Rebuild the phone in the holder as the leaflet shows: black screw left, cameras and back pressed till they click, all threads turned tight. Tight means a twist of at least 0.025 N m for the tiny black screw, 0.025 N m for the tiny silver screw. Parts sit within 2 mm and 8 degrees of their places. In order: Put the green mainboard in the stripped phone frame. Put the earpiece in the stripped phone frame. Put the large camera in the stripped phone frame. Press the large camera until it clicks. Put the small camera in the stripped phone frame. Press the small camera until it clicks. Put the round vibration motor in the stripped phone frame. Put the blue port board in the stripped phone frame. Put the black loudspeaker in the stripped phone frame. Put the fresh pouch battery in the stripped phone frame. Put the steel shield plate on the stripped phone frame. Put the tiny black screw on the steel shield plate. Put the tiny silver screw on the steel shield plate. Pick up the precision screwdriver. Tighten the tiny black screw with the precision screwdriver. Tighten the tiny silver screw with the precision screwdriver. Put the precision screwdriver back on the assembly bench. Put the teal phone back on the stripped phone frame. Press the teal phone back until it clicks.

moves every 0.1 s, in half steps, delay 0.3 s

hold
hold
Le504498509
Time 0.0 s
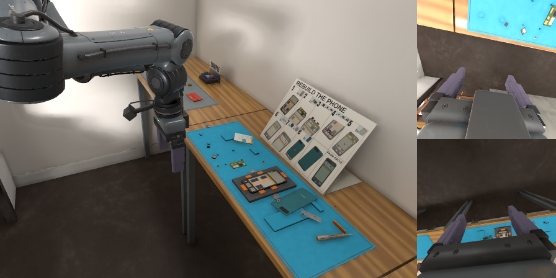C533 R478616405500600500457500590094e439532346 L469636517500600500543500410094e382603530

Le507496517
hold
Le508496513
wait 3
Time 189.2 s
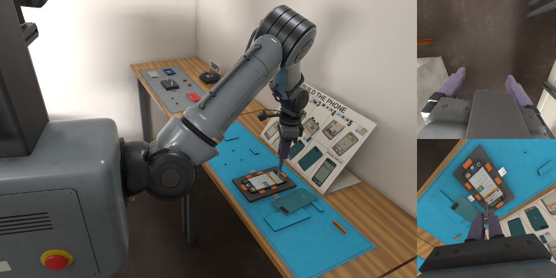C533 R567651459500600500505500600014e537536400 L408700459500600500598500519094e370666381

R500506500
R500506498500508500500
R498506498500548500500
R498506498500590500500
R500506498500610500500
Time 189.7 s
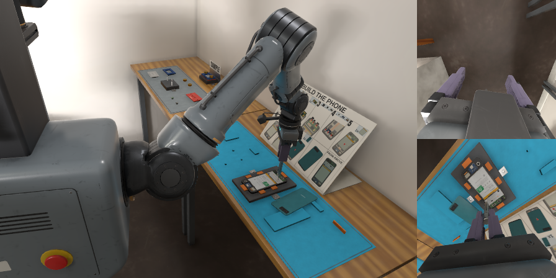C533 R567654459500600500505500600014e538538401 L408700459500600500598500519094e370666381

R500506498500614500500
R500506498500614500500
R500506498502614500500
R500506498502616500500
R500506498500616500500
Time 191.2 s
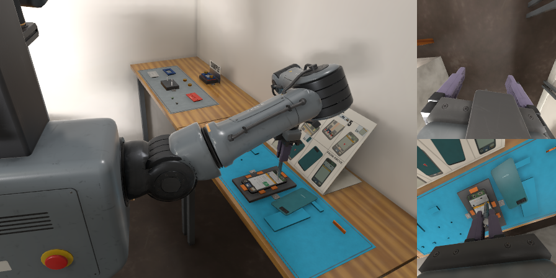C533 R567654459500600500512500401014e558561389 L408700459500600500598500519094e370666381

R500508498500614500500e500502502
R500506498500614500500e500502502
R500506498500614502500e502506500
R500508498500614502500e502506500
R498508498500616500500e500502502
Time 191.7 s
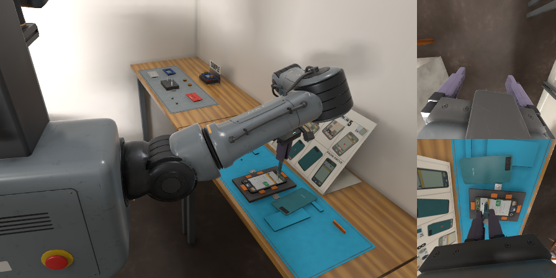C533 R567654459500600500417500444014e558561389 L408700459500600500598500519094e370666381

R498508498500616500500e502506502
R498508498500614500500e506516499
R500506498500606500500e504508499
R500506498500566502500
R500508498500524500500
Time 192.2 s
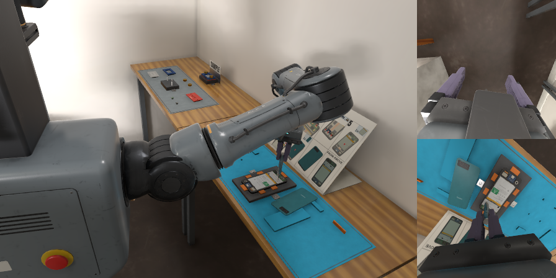C533 R567654459500600500412500547014e559561389 L408700459500600500598500519094e370666381

hold
hold
R498498498500486500500
R498490498500466500500
R500488500500436500500e486470503
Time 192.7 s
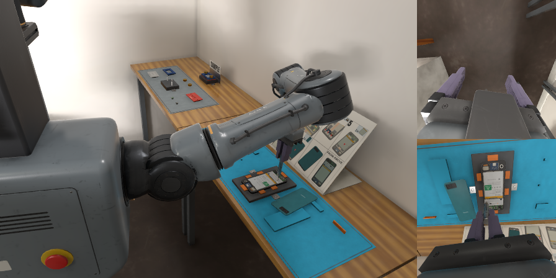C533 R567654459500600500446500584014e559562389 L408700459500600500598500519094e370666380

R502492500500408500500e481462506
R500496500500396500500e481464508
R500496500500392500500
R500498500500390500500
R500498500500390500500
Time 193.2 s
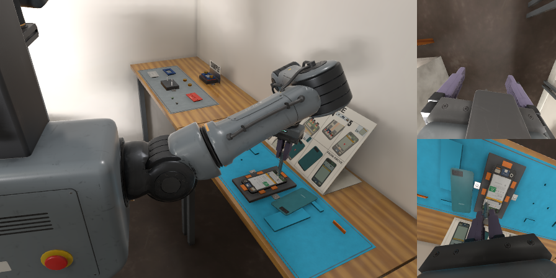C533 R567652459500600500414500551014e556557390 L408700459500600500598500519094e370666381

R500498500500390500500e476466513
R502498500500390500500
R500498500500390500500
R500500500502390500500e470470516
R500500500502392500500
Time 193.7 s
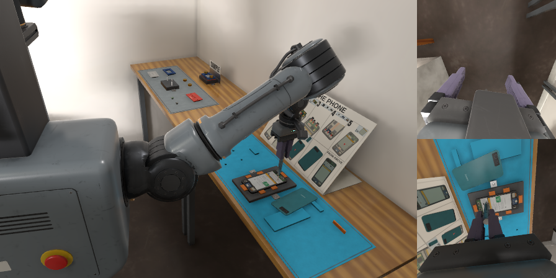C533 R567651459500600500413500450014e551548392 L408700459500600500598500519094e370666381

R500498500500392500500
R500498502500390500500
R500500502500390500500
R500500500500390500500e485490509
R500500500500390500500e498498500
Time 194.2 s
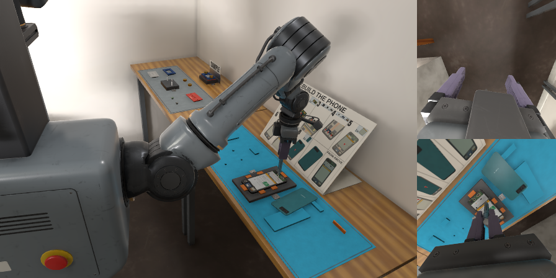C533 R567651459500600500501500400014e543540397 L408700459500600500598500519094e370666381

R502498500502390500500e504500497
R502498500500390500500e504502497
R500500500500390500500e500502500
R500502500500390500500e498500502
R500500500500390500500e500500500
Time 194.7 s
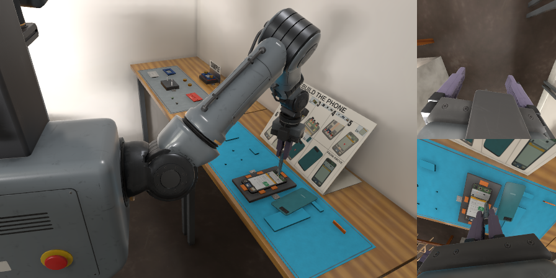C533 R567651459500600500588500452014e539537399 L407700459500600500598500519094e370666381

R500498500500390500500e500500500
R500500500500390500500e500500500
R500500500500392500500e500500500
R500500500500400500500e496498503
R500500500500412500500
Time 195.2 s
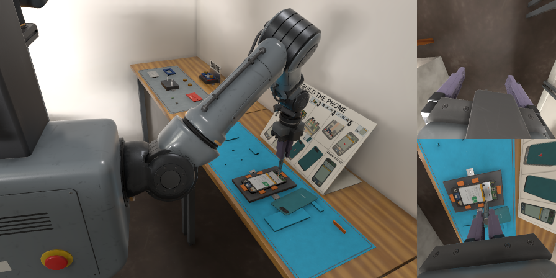C533 R567651459500600500585500553014e539538399 L408700459500600500598500519094e370666381

R500500500500434500500
R500500502500458500500
R500500500500480500500
hold
hold
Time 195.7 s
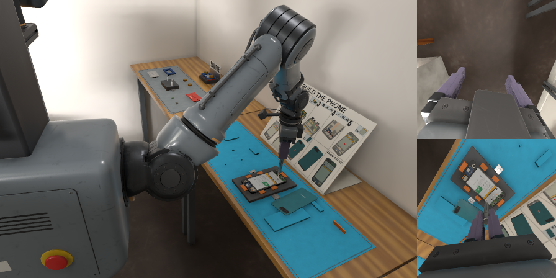C533 R567651459500600500514500599014e537536401 L408700459500600500598500519094e370666381

R500500500500500500500
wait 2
R500508500
R500514502
R500512502
R500506500
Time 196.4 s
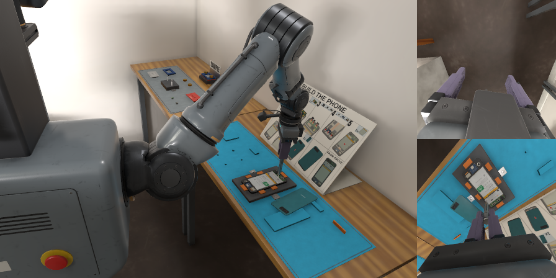C533 R567651459500600500505500600014e536536401 L407700459500600500598500519094e370666381

R500506498
R500508498500508500500
R500506498500548500500
R500506498500590500500
R500506498500610500500
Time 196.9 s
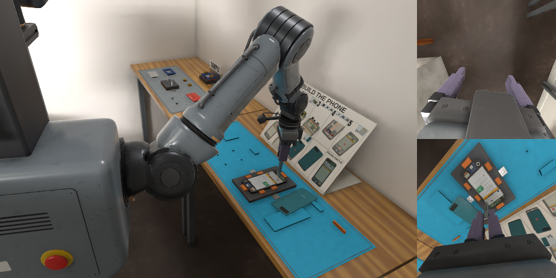C533 R567654459500600500505500600014e537537402 L408700459500600500598500519094e370666381

R500506498500614500500
R500506498500616500500
R498506498500616500500
R500506498500614500500
R500506498500614500500
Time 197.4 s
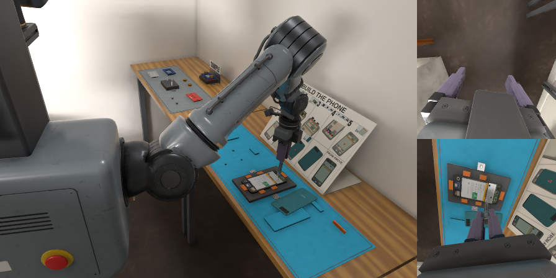C533 R567654459500600500574500567014e543542398 L408700459500600500598500519094e370666381

R500506498500616500500
R498506498502616500500
R500506498502614500500
R500506498500614502500
R500506500500614502500
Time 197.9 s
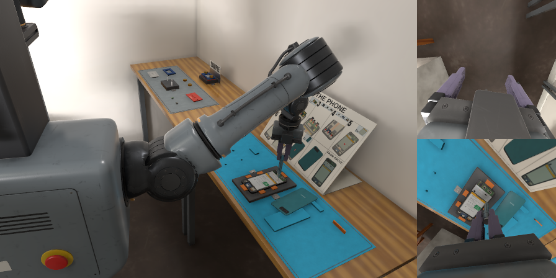C533 R567654459500600499593500464014e551550393 L408700459500600500598500519094e370666381

R498506498500614500500
R498506498500614500500
R498506498500616500500e507516497
R500506500500616500500e498496502
R498506500500614500500e500502502
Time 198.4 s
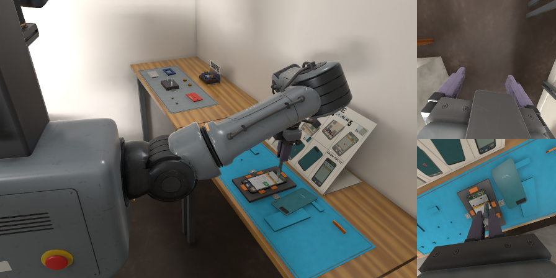C533 R567654459500600500512500401014e558559389 L408700459500600500598500519094e370666381

R498506498500614500500e500502500
R500506498500614500500e502504498
R500506498500616500500e502504500
R500506498500616500500e502504500
R498506498500614500500e502502498
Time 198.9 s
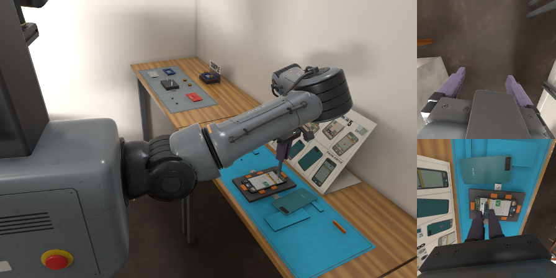C533 R567654459500600500418500443014e558561389 L408700459500600500598500519094e370666381

R500506498500614500500e498498502
R500506500500614500500
R500506498500606500500
R500506498500566500500e507518497
R500506498500524500500
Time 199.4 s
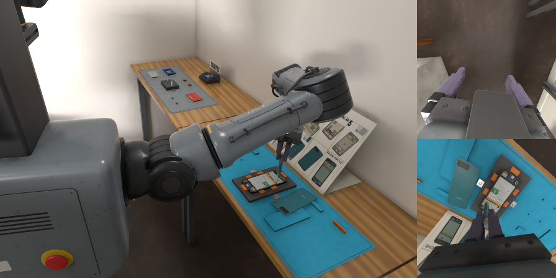C533 R567654459500600500412500547014e558561389 L408700459500600500598500519094e370666381

hold
hold
R500498498500486500500
R500490498500466500500
R500488500500436500500
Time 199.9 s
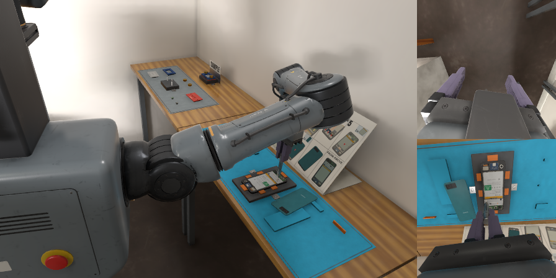C533 R567654459500600500446500584014e560564389 L408700459500600500598500519094e370666381

R500490502500408500500
R498496500500396500500e483464507
R500498500500392500500
R500498500500390500500
R500498500500390500500
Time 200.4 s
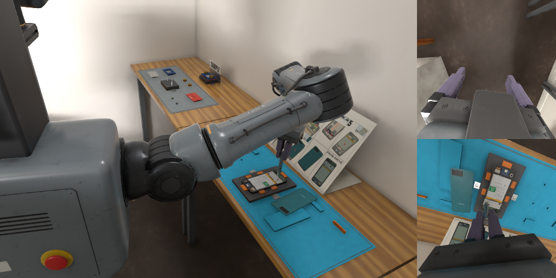C533 R567652459500600500414500551014e558560389 L408700459500600500598500519094e370666381

R500498500500390500500e478464510
R500498500500392500500
R502498502502390500500
R500500500502390500500
R500500500500390500500e468468516
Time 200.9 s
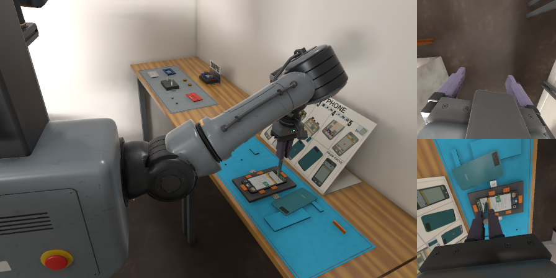C533 R567651459500600500413500450014e552550392 L408700459500600500598500519094e370666381

R500498500500390500500
R500498500500390500500
R500500500500390500500
R500500500500390500500
R500498500502390500500e484486511
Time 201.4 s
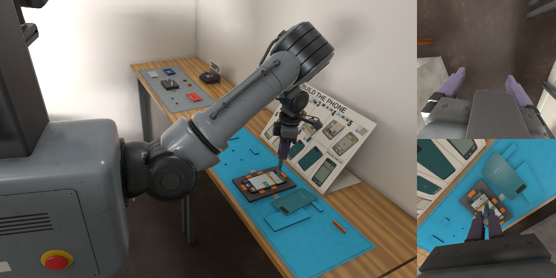C533 R567651459500600500501500400014e545542396 L408700459500600500598500519094e370666381

R500498500502392500500e496496501
R502500500500392500500e500500500
R502500500500390500500e500502502
R500498502500390500500e500500500
R500500502500390500500e498500502
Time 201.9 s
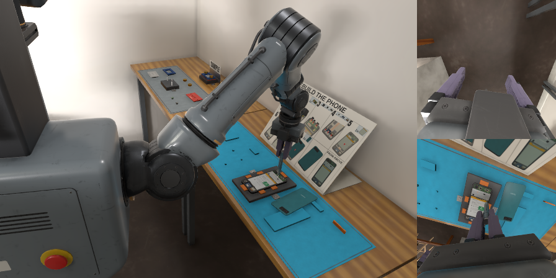C533 R567651459500600500588500452014e539537399 L407700459500600500598500519094e370666381

R500500500500390500500e498500502
R500500500500390500500e502500498
R500500500500392500500e504502497
R500500500500400500500e498498502
R500500500500412500500
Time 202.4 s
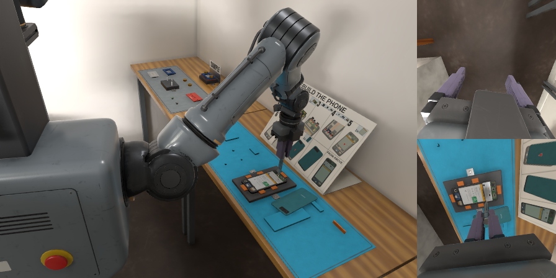C533 R567651459500600500585500553014e539537399 L408700459500600500598500519094e370666381

R500500500500434500500
R500500500500458500500
R502500500500478500500
hold
hold
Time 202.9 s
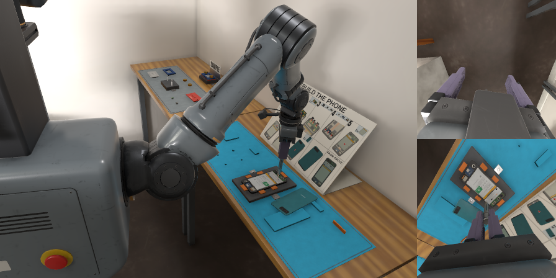C533 R567651459500600500514500599014e537536401 L407700459500600500598500519094e370666381

hold
hold
R500508500
R500514500
R500512500
R500508500
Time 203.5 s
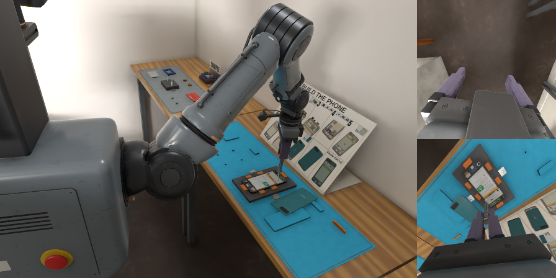C533 R567651459500600500505500600014e536536401 L408700459500600500598500519094e370666381

R500508498
R498508498500508500500
R498504498500550500500
R498504498500594500500
R500504498500612502500
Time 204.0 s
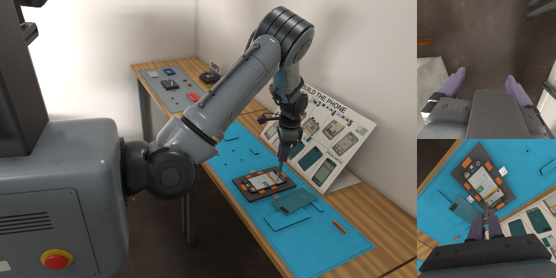C533 R567654459500600500505500600014e537537402 L408700459500600500598500519094e370666381

R500506498500616502500
R500506500500618500500
R498506500500616500500
R500506498502616500500
R500506498502618500500
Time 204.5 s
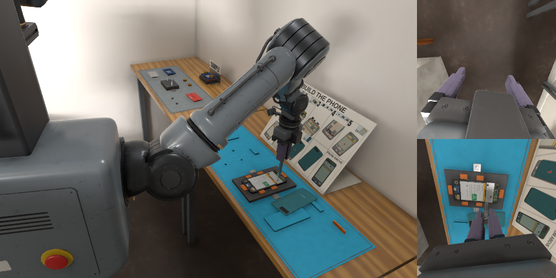C533 R567654459500600500582500557014e544542398 L408700459500600500598500519094e370666380

R500508498500618502500
R497512496500616500500
R495516497500618500500
R495518495500618500500
R497520494500618502500
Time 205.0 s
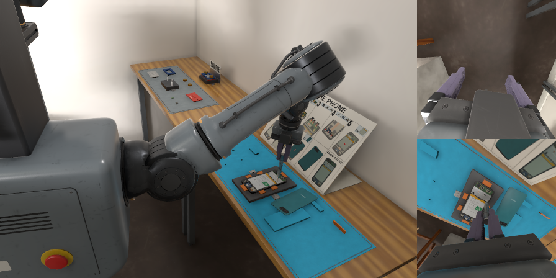C533 R567654459500600500587500451014e552550393 L408700459500600500598500519094e370666380

R497520494500618502500
R497520494498618500500e513534495
R495520495498616500500e506520501
R497520494498618502500e504510499
R497520493500618502500e506512499
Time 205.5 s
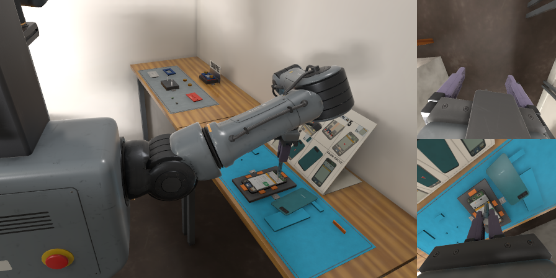C533 R567654459500600501494501400014e558560389 L408700459500600500598500519094e370666380

R495520493498618500500e504510499
R495520495498618500500e502510502
R495520495498616502500e502510502
R495520493498608502500e500502502
R495520493500568502500e498498502
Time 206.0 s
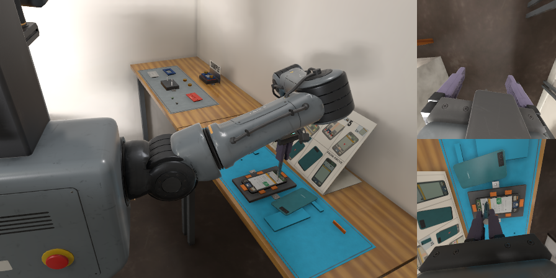C533 R567654459501600501408501461014e559562388 L408700459500600500598500519094e370666380

R497518494498526500500
R497510496498506500500
R500502498
R502494498
R502486500
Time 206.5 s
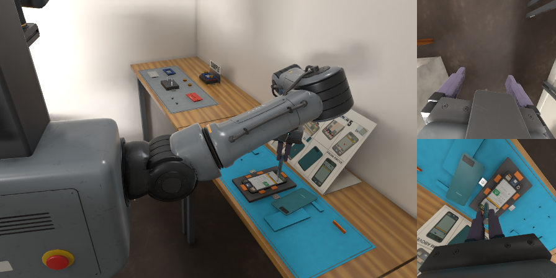C533 R567654459500600500403500523014e558561389 L408700459500600500598500519094e370666381

R500484502
R500488500
hold
R500498500
hold
